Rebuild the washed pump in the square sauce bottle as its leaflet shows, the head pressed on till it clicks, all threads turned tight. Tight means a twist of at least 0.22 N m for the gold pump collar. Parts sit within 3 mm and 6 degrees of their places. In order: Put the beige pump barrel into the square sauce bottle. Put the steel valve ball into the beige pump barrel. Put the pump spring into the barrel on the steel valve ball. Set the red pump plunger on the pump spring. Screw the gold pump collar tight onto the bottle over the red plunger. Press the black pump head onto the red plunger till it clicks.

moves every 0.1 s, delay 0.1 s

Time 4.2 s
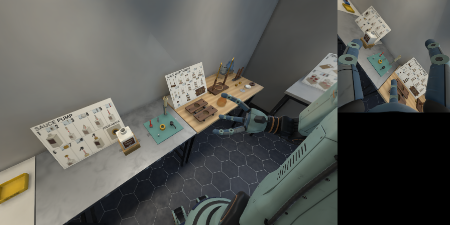C547 R555593333413519545542482589142t500418647i571541647m429541647e566512276

hold
B504497504
B512490512
B522483522
B529478528
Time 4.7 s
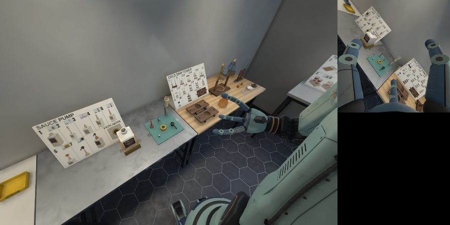C547 R555593334413519545542481589142t500418647i571541647m429541647e566512277

B530478528
B523482522
B511491511
hold
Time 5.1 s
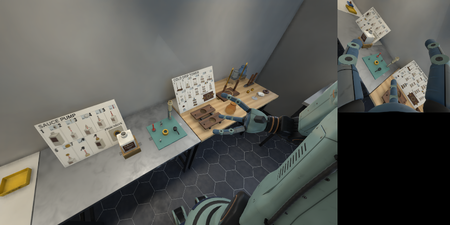C548 R555594333413519545542482589142t500418647i571541647m429541647e566512275

hold
hold
hold
hold
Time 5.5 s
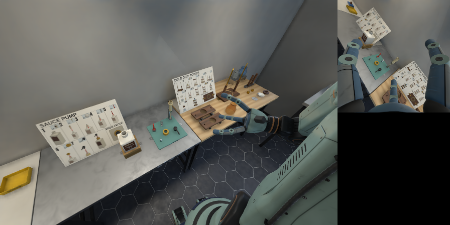C547 R555593333413519545542482589142t500418647i571541647m429541647e566512276

hold
hold
R496502505502499497500t500509500i492495500m508495500
R492505512504498493500t500512500i490494500m510494500
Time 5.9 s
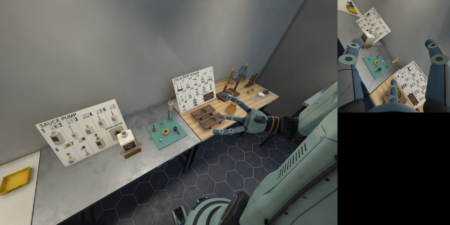C547 R554594334413520545541480589142t500420647i569540647m431540647e566512276

R488506517505496489500t500511500i490495500m510495500
R486506520505494485500t500508499i491495499m509495499
R485507523504492483500t500506500i491495500m509495500
R484507524504490483500t500505500i491494500m509494500
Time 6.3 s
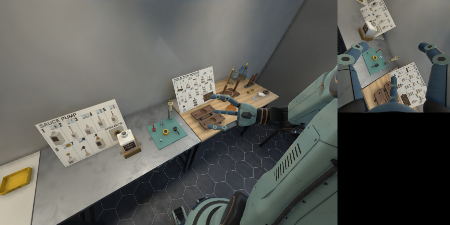C547 R548597343415535539527467590114t500434647i556532647m444532647e561511277

R483507525504489483500t500506500i490494500m510494500
R483506526503489483500t500507500i490494500m510494500
R482506526502488483500t500508500i490495500m510495500
R481506527503487484500t500508500i490494500m510494500
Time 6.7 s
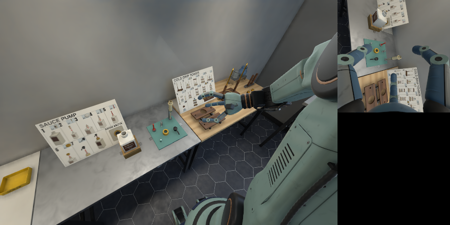C547 R541600354420554525501459591091t500441647i544525647m456525647e557511279

R481507528503487485500t500508500i490494500m510494500
R481507529503486485500t500508500i490494500m510494500
R479508531504485486500t500509500i489494500m511494500
R478508532505485488500t500511500i490495500m510495500
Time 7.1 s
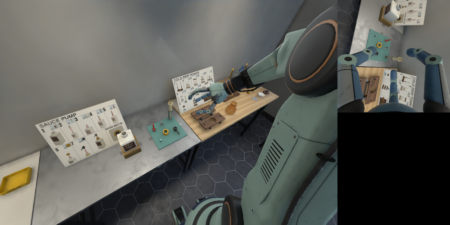C547 R532604366430570512472458586066t500452647i533519647m467519647e554515287

R478509533507485491500t500512500i495497500m505497500
R478510532508486494500t500512500i497498500m503498500
R478511532508487496500t500502499i498498499m502498499
R479511531509487498500t500507498i488493496m512493496
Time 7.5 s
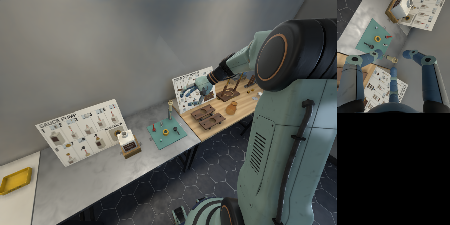C547 R523608380436577505450454573049t500464647i527515647m473515647e552522300

R479512530510487496500t500505500i499500500m501500500
R480513529510488492500t500504501
R482512525508489487500t500502501
R484510521507489484500
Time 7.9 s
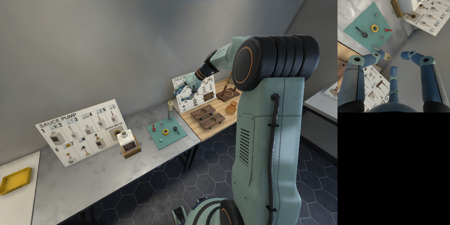C547 R515614392445583503432453556043t500469647i525515647m475515647e547529309

R486510518505490482500
R487510516504491482500i501500500
R488510515503491482500
R489511514503491482500
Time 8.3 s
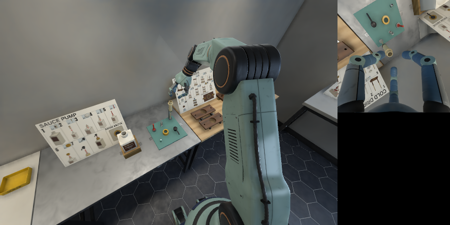C547 R510618399468595501414471542044t500469647i526515647m474515647e539535315

R489513514502490481500
R489513514501489482500
R489515513501489485500
R491515511501489489500
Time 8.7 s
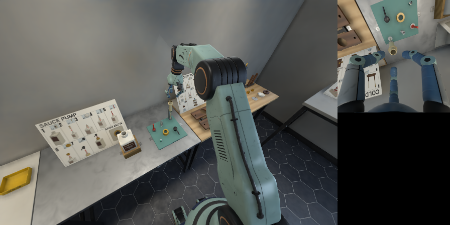C547 R506624405493600500404493526044t500469647i526515647m474515647e531546322

R493513508500491493500
R496510506500493496500
R498506503
R499502501
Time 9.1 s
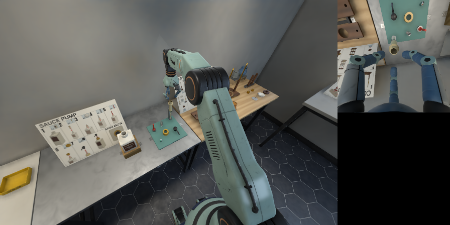C547 R504629408500600500401501516044t500469647i526515647m474515647e527553325

hold
hold
R500509500t500501500i499499500m501499500
R500518500t500504499i494497498m505497498
R500522500t500501500i499500500m500499500
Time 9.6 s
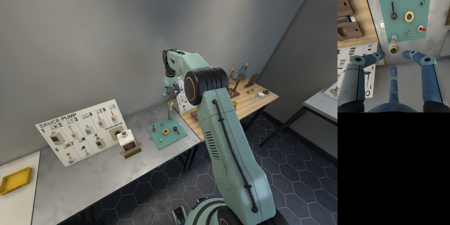C547 R504631408500600500401500516043t500470647i526515647m475515647e527554326

R500522500t500501500
R500519500i502501501m498501501
R500514500
R500511500
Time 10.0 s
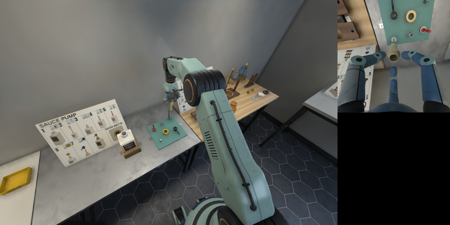C547 R504640408500600500401500516041t500471646i525514647m475514647e526556327

R500509500
hold
R500501500
Rt500505500i496497500m505498500
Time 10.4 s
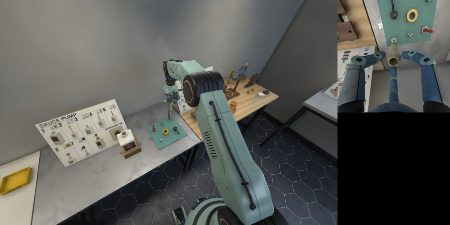C547 R504643408500600500401500516041t500471646i525514647m475514647e526557327

hold
Rt500505500i495497500m505497500
Rt500505500i495498500m504497500
Rt500505500i495498500m504497500
